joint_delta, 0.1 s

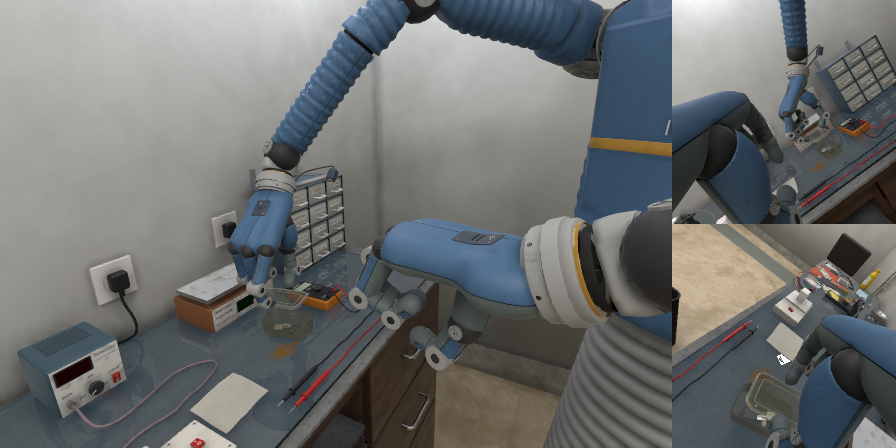R joints 108 -3 -18 71 -103 48 64, 782 -258 86, -6 -1 -100, 56 83 -4, 32, tips 29 35 180, 30 115 181, 10 71 111, -18 66 98. L joints 85 52 67 114 -14 9 -86, 642 63 183, 28 -42 -86, -49 71 -50, 22, tips 29 -42 177, 31 -109 179, 11 -70 119, -18 -65 106. Torso joints 334. Camera 797 471 458, -19 -94 -30, -98 21 -5

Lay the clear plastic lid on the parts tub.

R490503509508517486480485t500504499i500496499m500500501r500500500 L500500500500500500500499t500500500i500500500m500500500r500500499
